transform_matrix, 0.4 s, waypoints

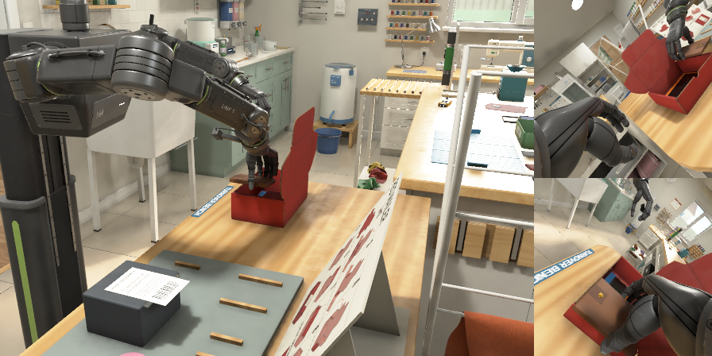R 495 -3 113, 0 -1 -100, 16 99 -1, 64, tips 12 -1 106, 18 75 106, 3 76 105, -11 76 102, -23 74 92. L 427 367 178, 26 -15 -95, -86 41 -30, 28, tips 12 -19 104, 20 -60 105, 5 -60 105, -8 -33 56, -18 -32 50. Base. Camera 707 -1128 535, -15 93 -34, 99 17 2
right matrix: -0.986 0.164 -0.004 0.495 0.164 0.986 -0.010 -0.003 0.002 -0.011 -1.000 0.113; gripper: 0.064; thumb: 0.012 -0.001 0.106; index: 0.018 0.075 0.106; middle: 0.003 0.076 0.105; ring: -0.011 0.076 0.102; little: -0.023 0.074 0.092
left matrix: -0.431 -0.865 0.259 0.427 -0.902 0.406 -0.145 0.367 0.020 -0.296 -0.955 0.178; gripper: 0.028; thumb: 0.012 -0.019 0.104; index: 0.020 -0.060 0.105; middle: 0.005 -0.060 0.105; ring: -0.008 -0.033 0.056; little: -0.018 -0.032 0.050
base: 0.000 0.000 0.000

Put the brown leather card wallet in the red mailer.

right matrix: -0.985 0.175 0.001 0.511 0.175 0.985 -0.005 0.089 -0.002 -0.005 -1.000 0.120; gripper: 0.049; thumb: 0.011 0.017 0.107; index: 0.017 0.065 0.106; middle: 0.003 0.071 0.105; ring: -0.010 0.072 0.102
left matrix: -0.431 -0.864 0.259 0.427 -0.902 0.407 -0.145 0.367 0.020 -0.296 -0.955 0.178; gripper: 0.027; index: 0.019 -0.059 0.105; middle: 0.006 -0.059 0.105; little: -0.018 -0.033 0.050
